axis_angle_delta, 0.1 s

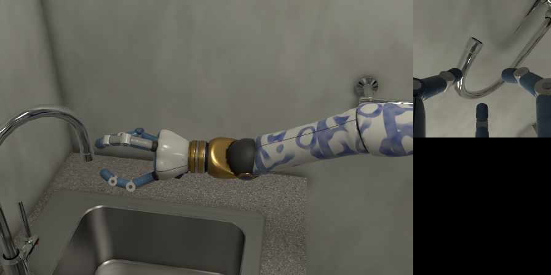R 679 467 1159, 64 77 0, -77 64 0, 60, tips 0 -38 146, 32 19 147, -33 19 146. Camera 9 716 1696, 66 -46 -59, -57 -82 -1

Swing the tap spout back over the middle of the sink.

position: 1.6 -0.9 0.0; rotation: -0.01 0.01 1.00 6.5; gripper: 6.2; thumb: 0.0 -0.1 0.0; index: 0.1 0.1 0.0; middle: -0.1 0.1 0.0
